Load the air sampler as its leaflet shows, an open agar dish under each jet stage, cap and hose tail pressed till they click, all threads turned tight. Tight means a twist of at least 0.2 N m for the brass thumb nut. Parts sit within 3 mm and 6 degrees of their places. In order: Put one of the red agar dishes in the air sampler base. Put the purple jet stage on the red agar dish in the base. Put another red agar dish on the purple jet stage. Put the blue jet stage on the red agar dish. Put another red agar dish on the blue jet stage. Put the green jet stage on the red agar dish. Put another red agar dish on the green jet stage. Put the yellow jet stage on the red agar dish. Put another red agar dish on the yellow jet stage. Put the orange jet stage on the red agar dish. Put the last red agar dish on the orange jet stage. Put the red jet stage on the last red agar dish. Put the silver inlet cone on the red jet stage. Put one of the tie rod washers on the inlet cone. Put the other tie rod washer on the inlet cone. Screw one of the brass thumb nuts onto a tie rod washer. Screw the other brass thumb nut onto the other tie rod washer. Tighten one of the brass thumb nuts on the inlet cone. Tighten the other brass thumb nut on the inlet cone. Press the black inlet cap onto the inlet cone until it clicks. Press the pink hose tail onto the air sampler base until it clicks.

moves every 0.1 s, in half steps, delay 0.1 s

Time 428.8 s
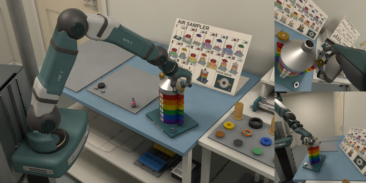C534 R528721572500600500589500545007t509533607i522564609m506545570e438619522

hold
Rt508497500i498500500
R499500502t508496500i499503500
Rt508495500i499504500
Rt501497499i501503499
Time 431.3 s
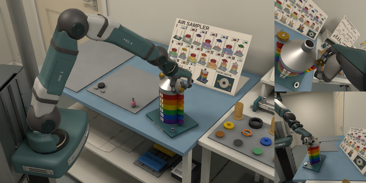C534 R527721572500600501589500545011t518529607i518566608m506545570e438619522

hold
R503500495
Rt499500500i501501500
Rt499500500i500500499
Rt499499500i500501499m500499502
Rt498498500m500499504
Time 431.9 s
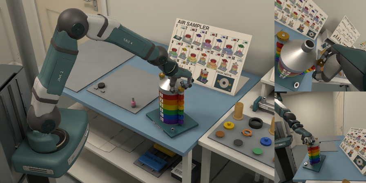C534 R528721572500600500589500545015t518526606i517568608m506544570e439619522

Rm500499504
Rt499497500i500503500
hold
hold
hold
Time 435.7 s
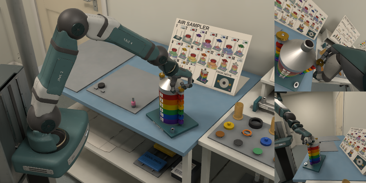C534 R528721572500600500589500545010t517528606i518564607m506543572e439619522

Rt501508497i501491496m500500497
Rt501507498i501491497m500500497
Rm500500497
Rm500500497
Rt500505498i501493497
Rt500502499i500497499m500500501
R501500498498498499500t500499500i500501500
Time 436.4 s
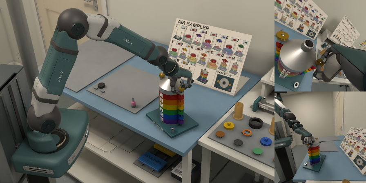C534 R528721572500600500589500545010t517529606i518564608m506543567e438619522

R501500498493488496500t500496500i500503500
R500500500485476492500t500494501i500504499
R500500500482470489500
R500500500483470486500t499498500i499503500m500500501
R501500502483470486500m500500503
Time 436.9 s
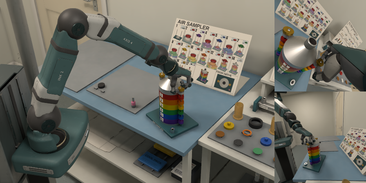C534 R528721571507599490580500559018t517523607i517569607m506543569e438619522

R499500502483472486500m500500504
R498500501491482490500m500500504
hold
hold
R502498499500500500500t501506500i501494500m500500501
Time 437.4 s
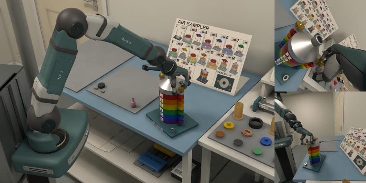C534 R528721571517597483570500572018t516524606i517570608m506543574e438619522

Rt501508499i500497499
R500500500t501511497i502490496m500500498
Rt500503500i500499500m500501500
Rt501505498i502491497m500500499
Rt502513493i503484492m500500497
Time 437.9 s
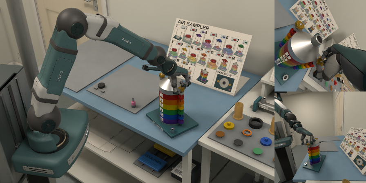C534 R529721571517597483570500572010t517529606i518566607m506544573e438619522

Rt503521489i505478487
Rt503522488i505478486m500500497
R498498501501502502500t504524487i505476486m500500497
R498498501506510505500t504524487m500500497
R498498501509518510500m500500497
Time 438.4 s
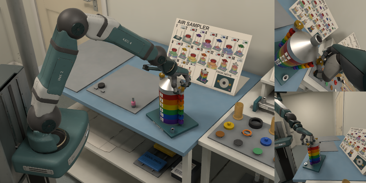C534 R529721571515598485572500569008t517531606i518563607m506544568e438619522

R496500501512522511500m500500497
R498500501514524510500
R498500501514524510500t506525485m500500497
R498500501514524510500
R499500498516526510500
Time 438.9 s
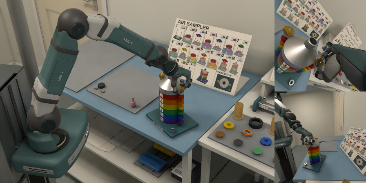C534 R528721572503600495585500553007t513531606i518563607m506544564e439620522

R499500498515526508500m500501499
R499500498515524508500
R499500496515526508500
R501500496517526507500
R501500496516526505500
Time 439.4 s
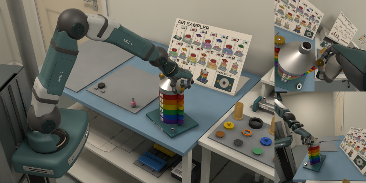C534 R528721572497599509594500533007t509532605i519563607m506544563e438619522

R501500496518524505500t513524485m500501500
R501500496516524504500t511518491i503482490
R501500496511516503500t504506497i501493497m500499500
Rt500499500i500501500m500499500
Rt500496500i501502500
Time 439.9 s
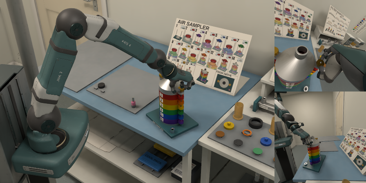C534 R527721573496598521598500518007t508532605i518565608m506544563e438619521

Rt500494500i500503499
Rt505492502i499505499m500499505
Rt507493501i498505499m500498507
Rt507497500i498503500m500500509
Ri499500501
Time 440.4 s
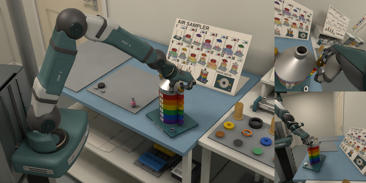C534 R528721572496598521598500518019t514523606i517571607m506543570e438619521

R500500500t503501500m500501504
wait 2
Rm500500501
R500500500498498499500
R500500500491488497500
R499500502484478496500
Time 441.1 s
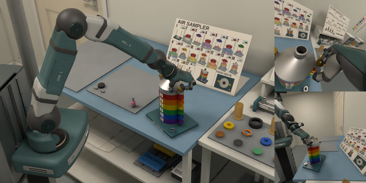C534 R528721572496598520598500520018t517524606i517570608m506544574e438619521

R499500502482474495500
R501500502481472493500
R500498500481472491500
R500498500481472491500
R500500500483472491500
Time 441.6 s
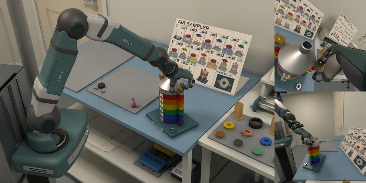C534 R528721572500600502590499543018t517524606i517570608m506544574e438619522

R500500500483472491500
R499500502483472491500
R499500502484472488500
R500500500485472486500
R500500500485474486500
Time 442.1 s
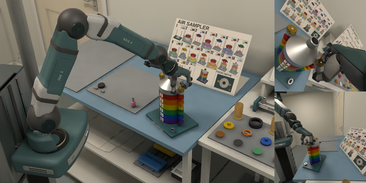C534 R528721572511599488577500564018t517524606i517570608m506544574e438619522

R498498501491484492500
hold
R500500500
R502500499500500500500t501506500i501494500
Rt501508500i501497499
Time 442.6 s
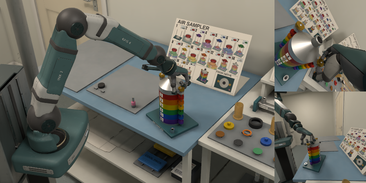C534 R529721571517597484570500572016t517525606i517569608m506544574e438619522

Rt501511496i502490495m500500498
Rt499497500i500497500m499500500
Rt500506497i501490497m500500499
Rt502516493i503482491m500500497
Rt502521490i504480488
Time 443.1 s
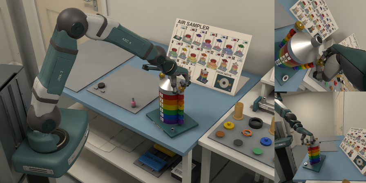C534 R529721572517597483570500572010t517529606i518563607m506543572e438619522

Rt502516492i503485491m500500497
Rt502516493i503483492m500500497
R499498498506510505500t503518492i504482491m500500497
R499498498511520509500t503519491i504481490m500500497
R499500498514524512500t503520489i504480489m500500497
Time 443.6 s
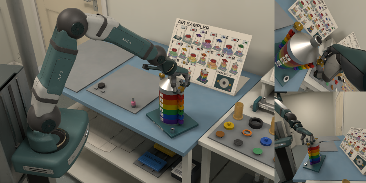C534 R528721572513598486574500567009t516530606i518563607m506544567e438619522

R499500498514524512500t504523487i505478487m500500497
R501500498514524510500t505525485i505476485m500500497
R501500496514524510500t507525485m500501498
R501500496516526510500m500501498
R501500496515526508500m500501499
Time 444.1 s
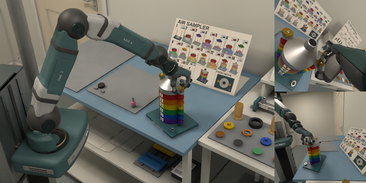C534 R528721572501600498587500549008t513530606i519563607m506544563e439620522

R501500496517526507500
R499500498517524507500
R500500500516524505500
R499500498516524505500
R499500498516524505500
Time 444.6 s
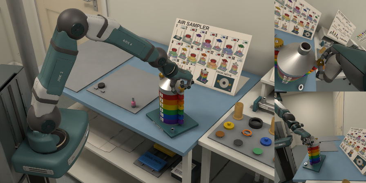C534 R528721572497599513596499529007t510532605i519563607m506545563e438619521

R499500498516522504500t510518492i503481490
R501500498511514503500t505506498i501493498
Rt500499500i500500499
R504502493500502500500t498497499i500502499
Rt499495499i500503499
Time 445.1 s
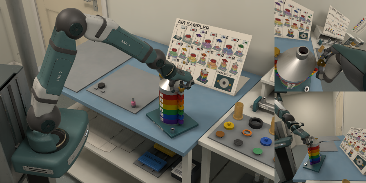C534 R527721573496598521598500518010t510530606i519566608m506545563e438619521

Rt503493501i499505500m500499505
Rt505493501i498505500m500498507
R500498500t506497501i499503500m500499509
Rt504500500
Ri500499500m500501504
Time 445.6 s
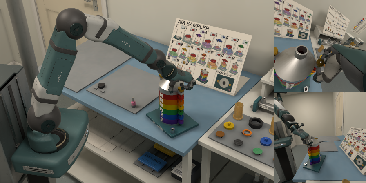C534 R528721572496598521598500518019t516523607i517571608m506543572e438619521

hold
hold
R500500500491488499500m500500501
R500500500482478497500
R501500502480472496500
R498500501481472493500
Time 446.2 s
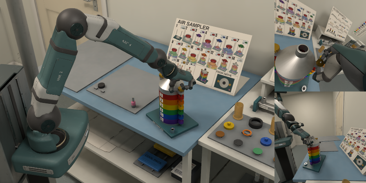C534 R528721572496599513596500528018t517524606i517570608m506544574e438619521

R500498500481472491500
R500498500481472491500
R501500502483472491500
R499500502483472491500
R498500501484472490500
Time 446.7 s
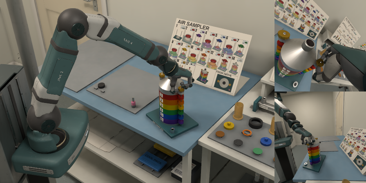C534 R528721572503600496586500552018t517524606i517570608m506544574e438619522

R500500500484472488500
R500500500483472486500
R499500502486474488500
R498498501491484492500
R500498500497494497500
